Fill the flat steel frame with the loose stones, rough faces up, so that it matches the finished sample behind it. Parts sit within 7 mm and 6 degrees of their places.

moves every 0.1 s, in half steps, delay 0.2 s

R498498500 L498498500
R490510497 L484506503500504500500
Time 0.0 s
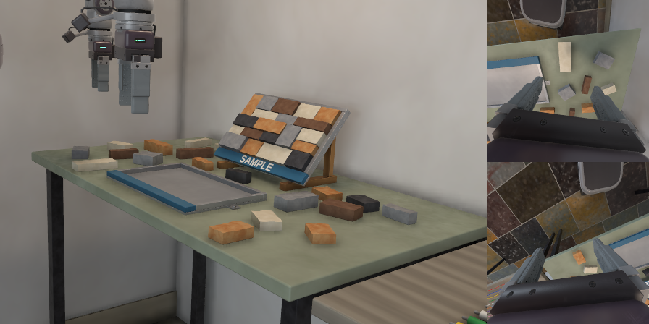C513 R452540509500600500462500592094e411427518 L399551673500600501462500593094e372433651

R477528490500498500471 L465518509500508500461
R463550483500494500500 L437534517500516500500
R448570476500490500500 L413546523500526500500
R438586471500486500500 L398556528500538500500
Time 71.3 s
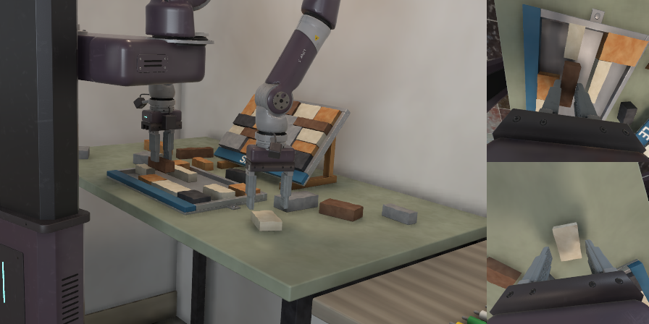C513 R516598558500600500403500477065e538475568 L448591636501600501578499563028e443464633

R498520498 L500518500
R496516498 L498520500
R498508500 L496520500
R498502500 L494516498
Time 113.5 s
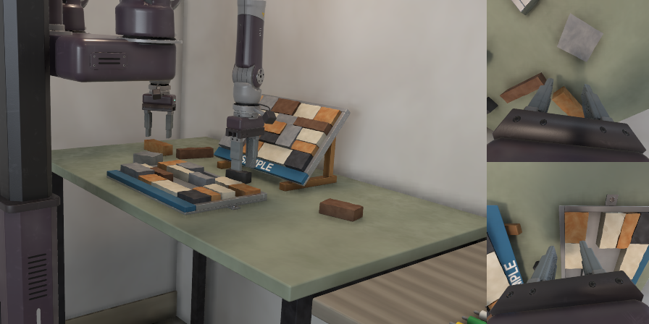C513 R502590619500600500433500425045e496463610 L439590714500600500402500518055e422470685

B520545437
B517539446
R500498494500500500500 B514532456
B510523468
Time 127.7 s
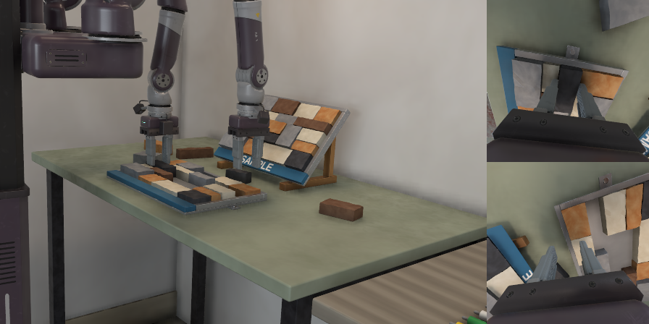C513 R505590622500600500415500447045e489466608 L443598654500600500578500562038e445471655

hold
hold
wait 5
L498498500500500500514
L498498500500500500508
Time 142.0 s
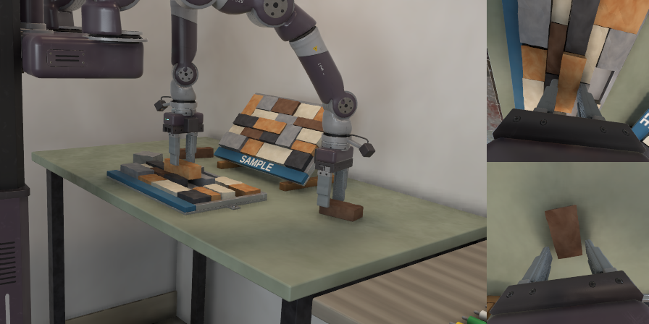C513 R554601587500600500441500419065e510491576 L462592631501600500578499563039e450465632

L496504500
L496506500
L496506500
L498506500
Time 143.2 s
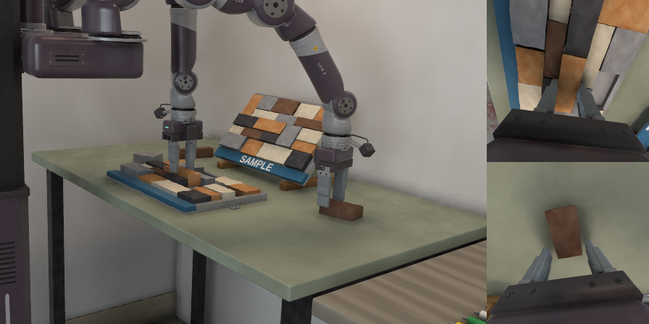C513 R554601587500600500441500419065e510490576 L462597631501600500578499563039e450470632

hold
hold
R498498502500500500470
hold
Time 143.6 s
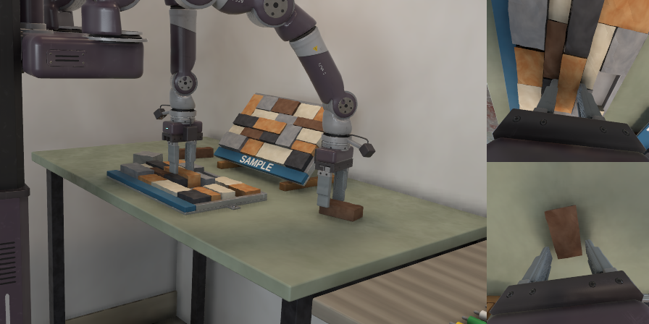C513 R554601587500600500441500419065e510490576 L462597631501600500578499563039e450471632

R498496500
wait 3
L496496500
hold
hold
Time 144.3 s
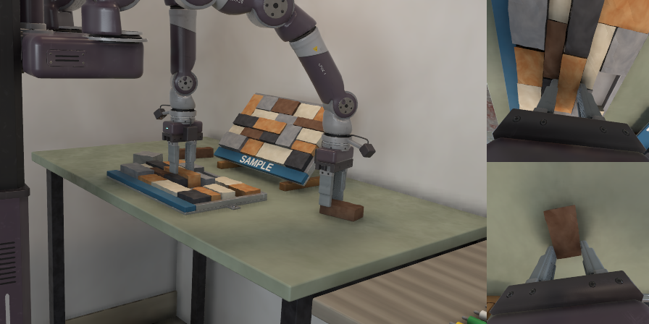C513 R554601587500600500441500419048e510491576 L462597631501600499578499563039e450471632

hold
L496498500500500500514
L496498500500500500508
hold
hold
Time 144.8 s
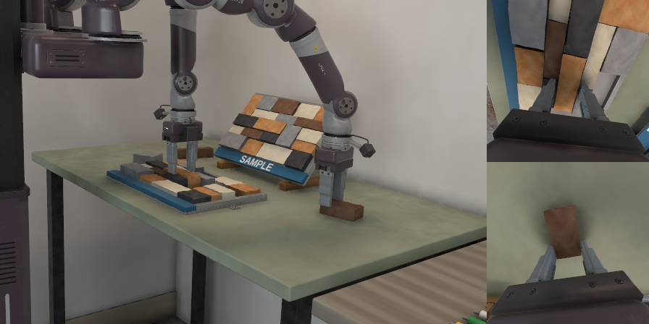C513 R554601587500600500441500419048e510491576 L462597631501600500578499563053e450471632

hold
hold
R494488502 L494494506
R492466505 L489480515500504500500
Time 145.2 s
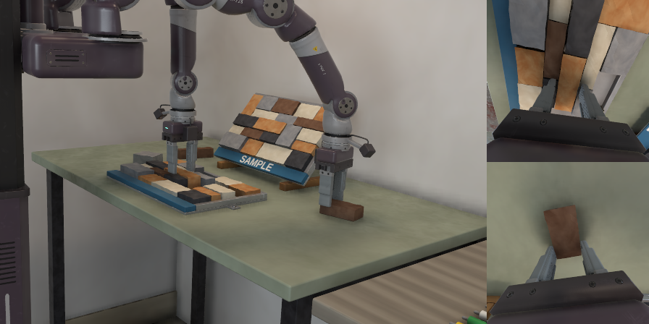C513 R554601587500600500441500419048e510491576 L462597631501600500578499563047e450471632

R479444514 L479470534500512500539
R452430534500502500500 L463472561502524500500
R426432556500506500500 L450478584502538500500
R405448569498508500500e486454527 L441486599502552500500e495482587
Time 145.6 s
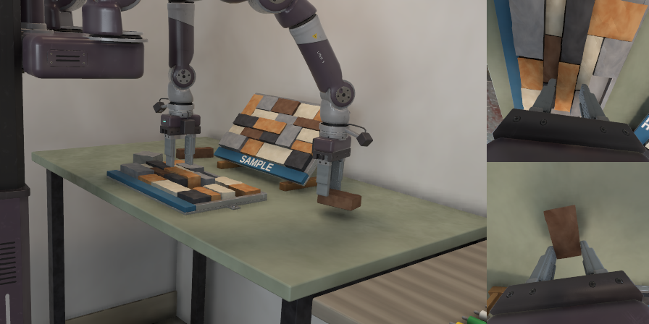C513 R551594589500600500441500419048e509483577 L459593636501600500582499557062e447467635

R394468578498508502500e478472530 L438492603502560500500e498490598
R390482583498510500500 L438498603500566502500
R390490583498510498500 L442500603500568502500
R390496581500512500500 L440504601502564500500
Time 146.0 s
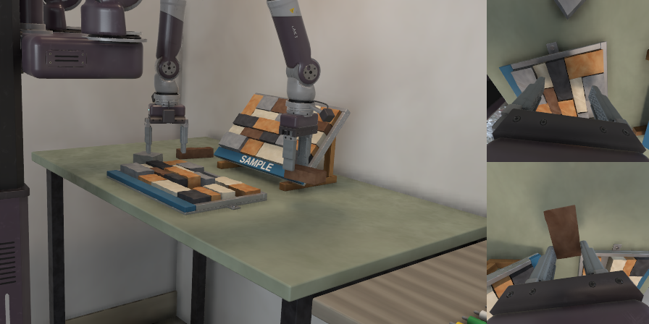C513 R528584608500600500435500424048e498465592 L445590661501600500599499513086e442463660

R388498581502512502500 L441506597502558498500
R390496581502512502500 L448510584502546500500
R390498581500512502500 L459514569502534502500
R392502583500510502500 L474514548502520500500
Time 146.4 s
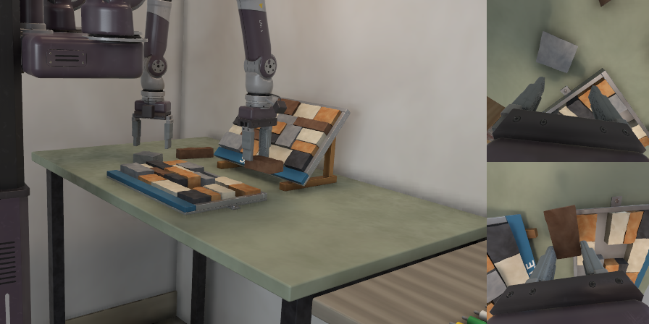C513 R507584623501600500429500429048e488462603 L434591679501600499596499473086e433464677

R396508576500508502500 L484512527502510500500
R409514565502508500500 L495506512
R426518554502506500500 L498502502
R448520534
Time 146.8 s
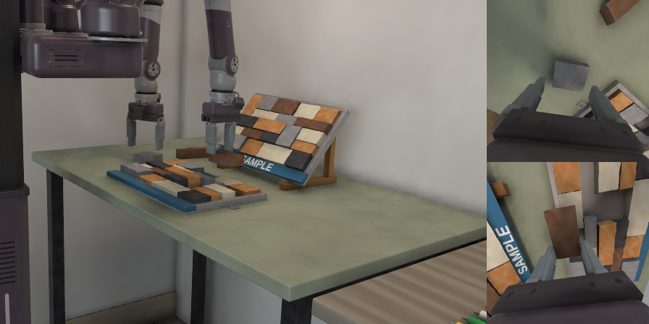C513 R484586641500600500424500435048e472462617 L429595689501600500592499460086e426467686

R471516520
R487510507
R496504500
hold
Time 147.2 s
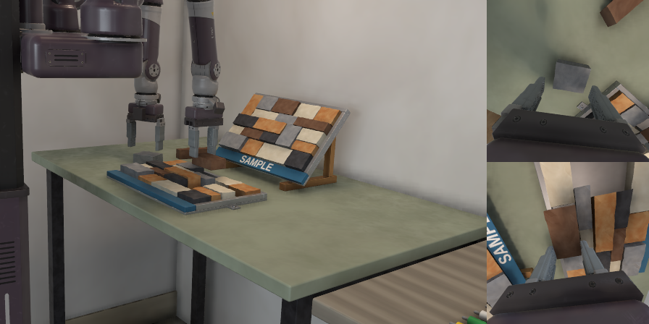C513 R474590649500600500423500437048e464467624 L429595690500600500592500460086e425468686

hold
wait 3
R500498496 L502498494
R502498494
L502498494
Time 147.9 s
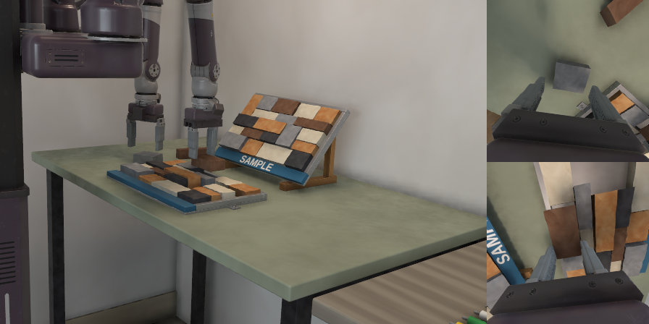C513 R474591649500600500423500437048e463468624 L429595690500600500592500460086e425468686

hold
hold
hold
R500498498
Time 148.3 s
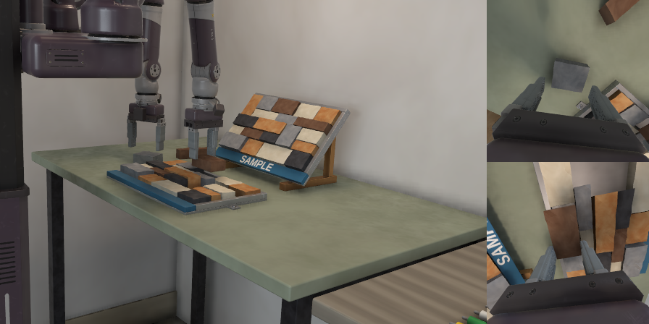C513 R474591648500600500423500437048e464468624 L429595689500600500592500460086e426468685

R500502496 L500502496
R500504496 L502506496
R500506498 L502508496
R500506498 L502508496
R500506498 L500508496
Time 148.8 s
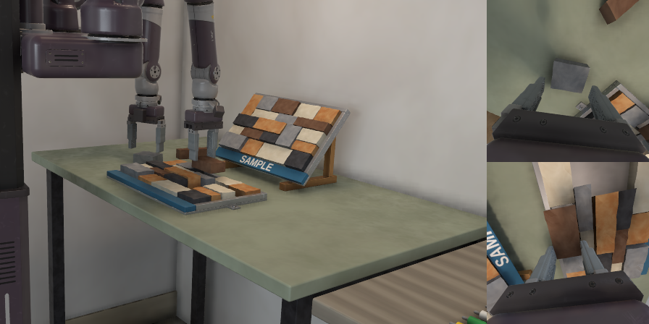C513 R474592648500600500423500437048e464469624 L430596689500600500592500460086e426469685

R500504498 L500506496
R498504496 L500506498
R498504496 L500506498
R500506498 L498506496
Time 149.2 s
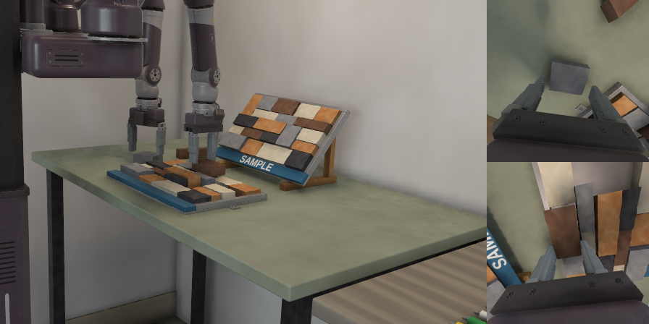C513 R474594648500600500423500437048e464471624 L430598688500600500592500460086e427471685

R500504496 L500508496
R496500494 L500508498
R496496494 L500504498
R496496494
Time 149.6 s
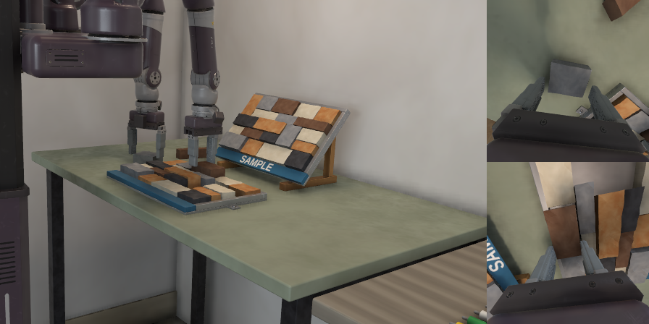C513 R474596648500600500423500437048e464473625 L430600688500600500592500460086e427473686

R498500496
R500504496
R500504498
R500504498
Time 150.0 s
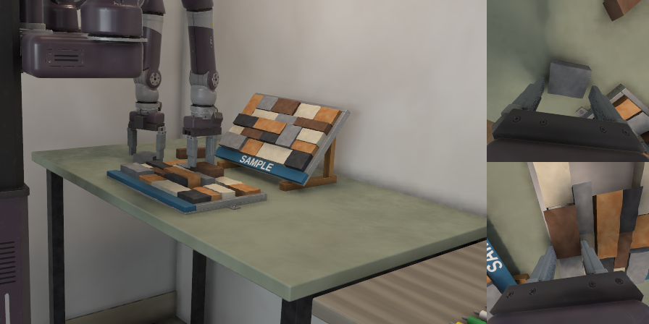C513 R474596648500600500423500437048e464473625 L430601688500600500592500460086e427474686

R500504498
R500504498
R498504498
hold
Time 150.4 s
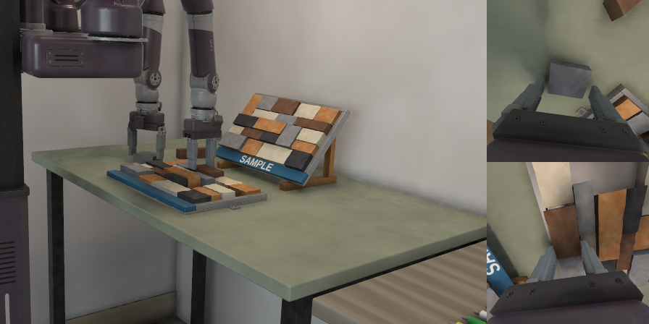C513 R474598648500600500423500437048e464474625 L430601688500600500592500460086e427474686

R500498496
L498498498500502500464
hold
hold
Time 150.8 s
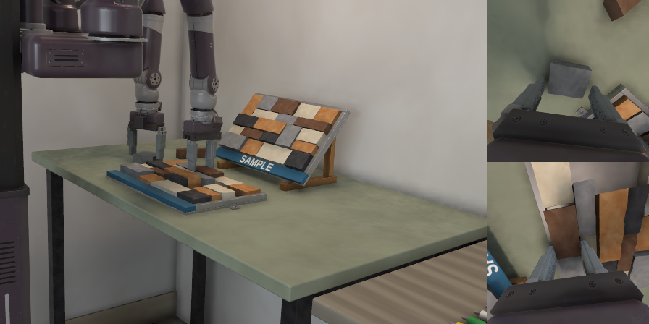C513 R474599648500600500423500437048e464475625 L430601688500600500592500460086e427474686

hold
R500498498 L500498498
hold
hold
hold
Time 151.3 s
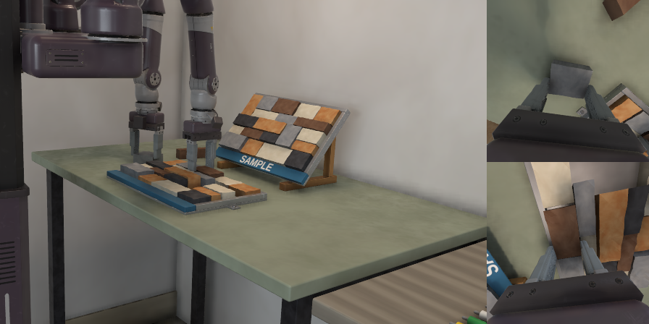C513 R474599648500600500423500437048e464476625 L430601688500600500591500459068e427474686

R500498498500500500514
R500498498500500500508
hold
hold
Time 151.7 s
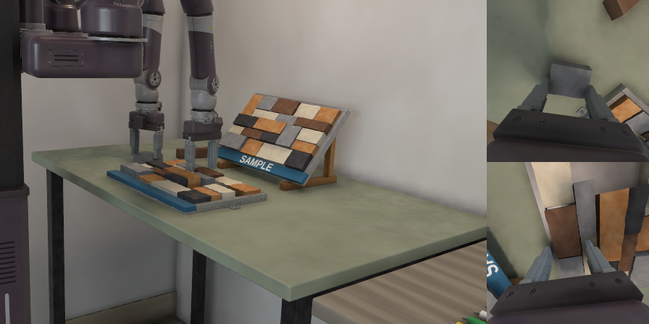C513 R474599648500600500423500437062e464476625 L430601688500600500591500459068e427474686

R500490494 L502488496
R505470484500502500500 L503464492502498500500
R506464479 L503454490
L501470492500498500500
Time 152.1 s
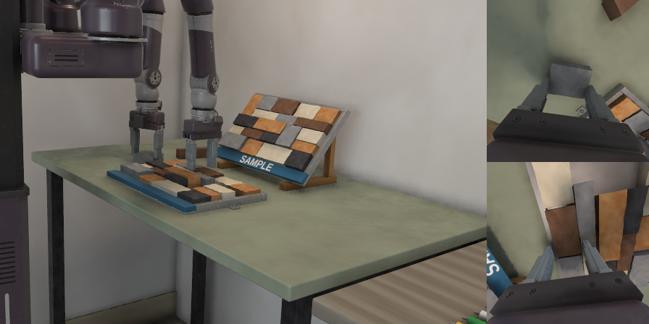C513 R474598647500600500423500437056e464475625 L430599688500600500591500460068e427473686

hold
hold
L500498500
hold
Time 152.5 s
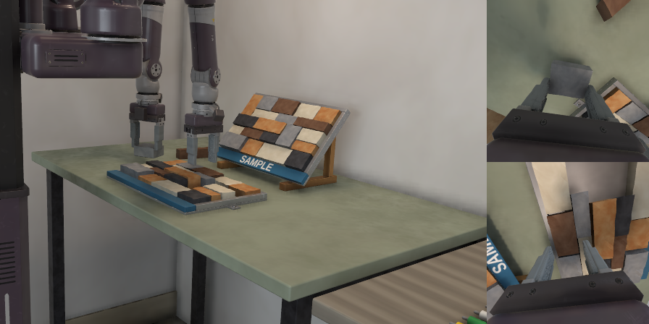C513 R475594645500600500422500437056e465470624 L430594687500600500592500461068e427467684

hold
hold
hold
hold
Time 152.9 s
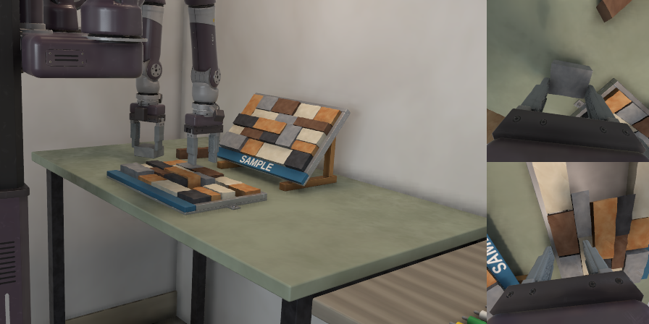C513 R475594645500600500422500437056e465470624 L430594687500600500592500461068e427467684

R503494488500500500496 L503490490500498500500
R520486448500504500500 L523464456500490500500
R539478409500508500500 L544442420500478500500
R551482382500512500500 L558450393500466500500
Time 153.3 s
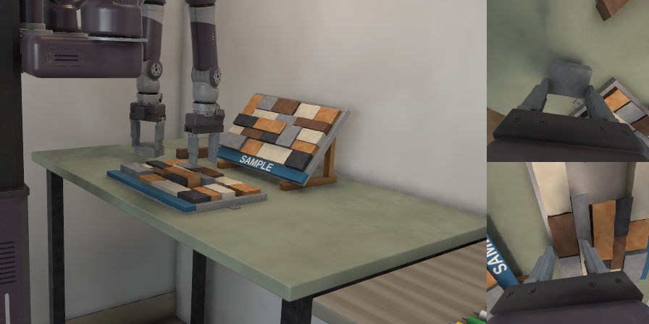C513 R476593643500600500422500438052e465470623 L431593685500600500593500463068e427467683

R554490371500516500500 L565468379500456500500
R554496373500516500500 L569482374498448500500
R553498376500518500500e557498401 L573492374498442498500e566494389
R553498376500518500500e541502386 L573494374498442498500
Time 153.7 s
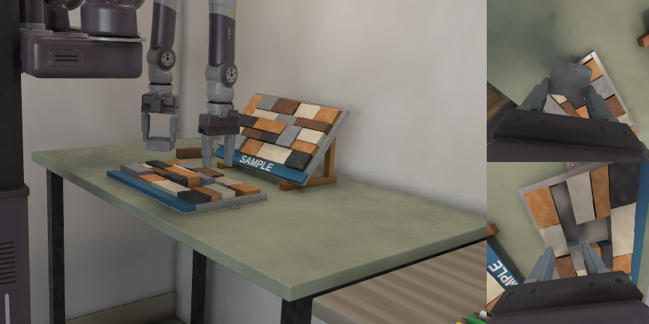C513 R488590618500600500416500446052e478464611 L444584662500600502600500491068e438458663

R555498375500518500500e539502385 L573496374496442496500
R551496382498518500500 L569496378496446496500
R552496392498516500500 L564498387498452498500
R544498414498514500500 L548502416498466500500
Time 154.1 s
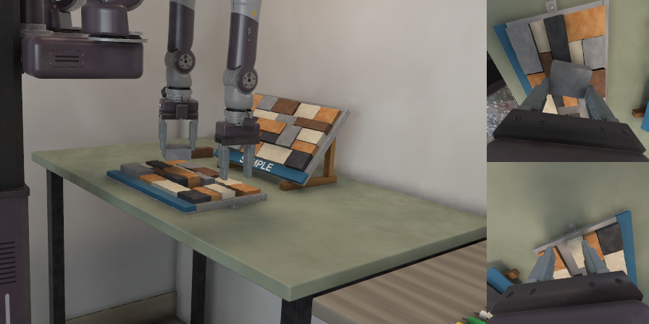C513 R499590590500600501410501457052e491463589 L460584635501600501594499535068e450457638

R533496439498510500500 L534502441498480500500
R526496452498506498500 L525502458498488500500
R523496454500506498500 L521502464500488500500
R524496448500506500500e510502453 L519504462502488500500e499508486
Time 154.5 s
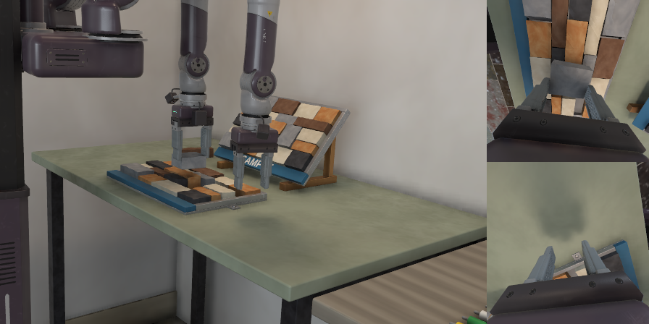C513 R508591572500600500406500466052e498463571 L469585618501600499584499555068e457459622

R533498431498508500500e502506442 L519508462504490500500
R540498419500508500500e503504432 L517512467502492500500
R533496431500506500500e504504442 L510508479
R521496454500504500500e499506462 L502504494e500502498
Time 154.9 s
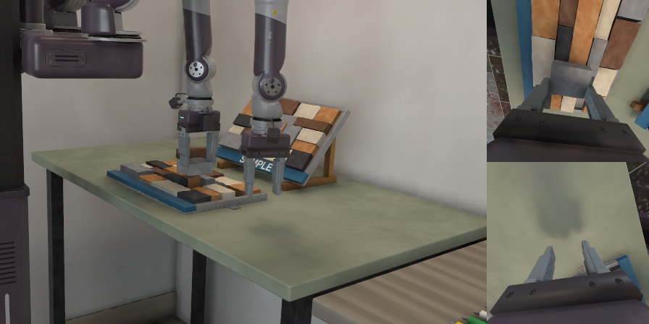C513 R514591558500600500404500471052e501464560 L474587609501600500579499561068e457462615

R510496475
R503496490498502498500 L496498502500498500500
hold
hold
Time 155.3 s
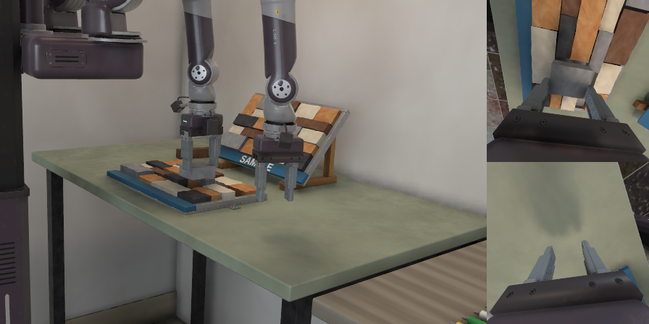C513 R519590549500600500404500473052e501465551 L475589608501600499578500562068e457464614

L498496500
hold
L496496504
R496498504
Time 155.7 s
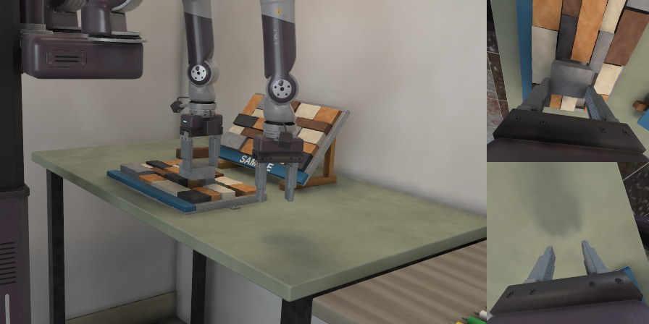C513 R519590549500600500404500474052e501465550 L475589607501600499578500563068e457464614

hold
L496496502
hold
hold
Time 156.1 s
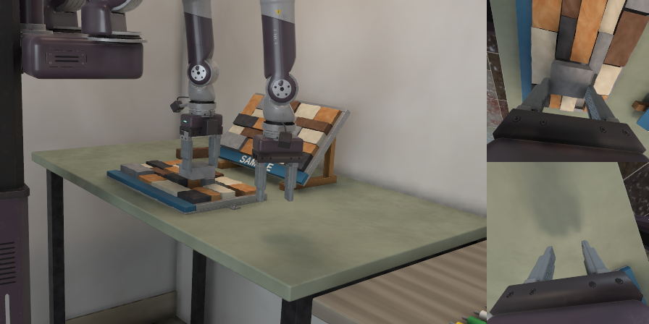C513 R519590549500600500404500474052e501465551 L475589608501600499578500563068e457464614

L498500500
L498502500500500498500
L498504502
L498506502
L498508500
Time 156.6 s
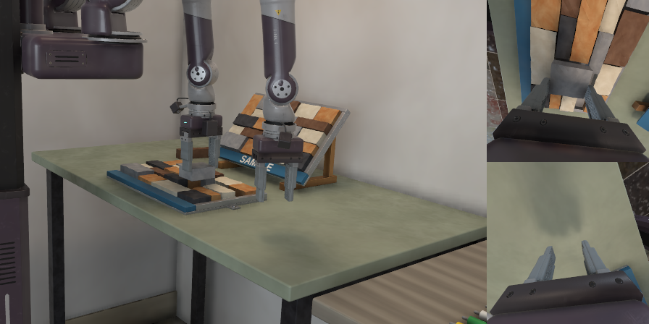C513 R519590549500600500404500474052e501465551 L475590608502600499578499563068e457464614

L496508500
L496506500
L498506500
L498508500
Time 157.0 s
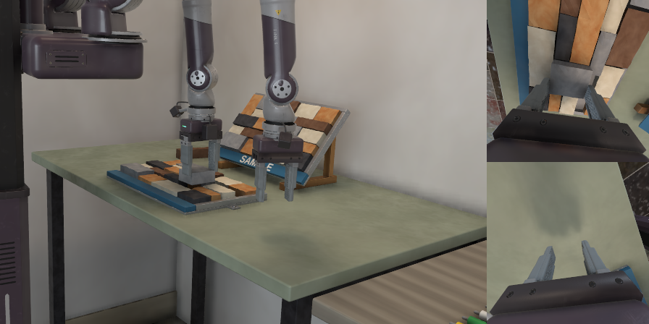C513 R519590549500600500404500474052e501465551 L475592608502600499578499563068e458467614

L498508502
L498506502
L496506500
L496508500
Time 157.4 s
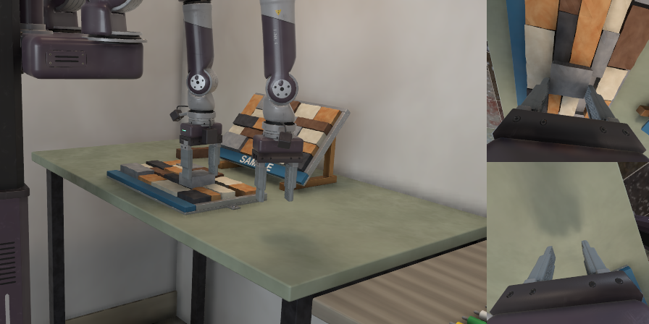C513 R519590549500600500404500474052e501465551 L475595608502600499578499563068e459469614

L496508500
L498506500
L498504500
L498504500
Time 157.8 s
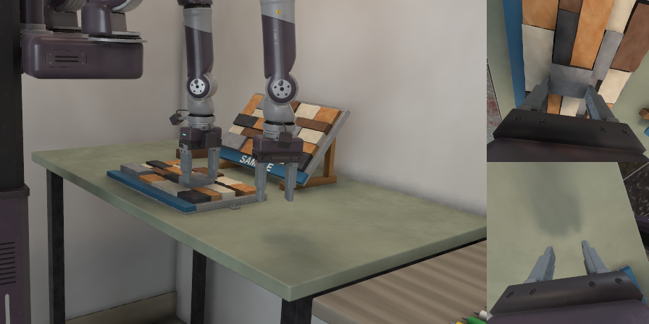C513 R519590549500600500404500474052e501465551 L475597608502600499578499563068e459471614

L498506500
L498504500
L496500500
hold
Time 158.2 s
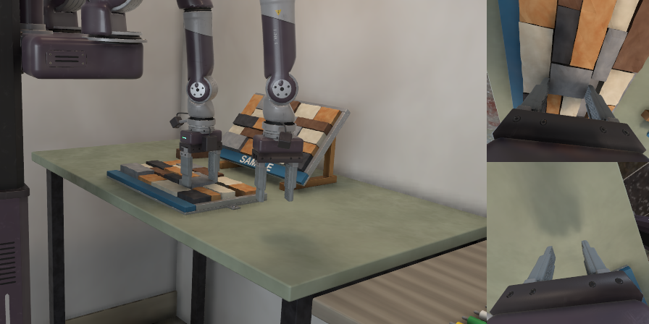C513 R519590549500600500404500474052e501465551 L475599608502600499578499563068e459473614

L498496500
hold
L498498500500502500514
L496498500500502500508
L496498500
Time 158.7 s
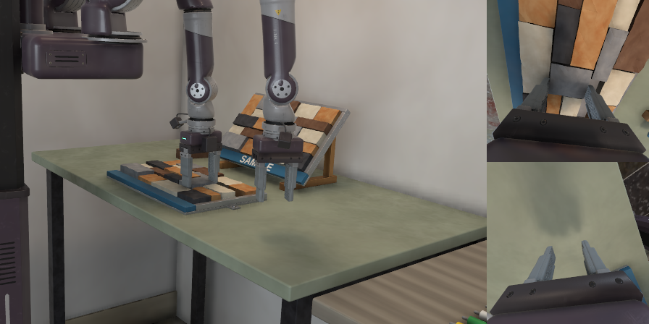C513 R519590549500600500404500474052e501465551 L475599608502600499578499563068e459474613

hold
L498490504500498500500
L497470510
L494460533500494500469
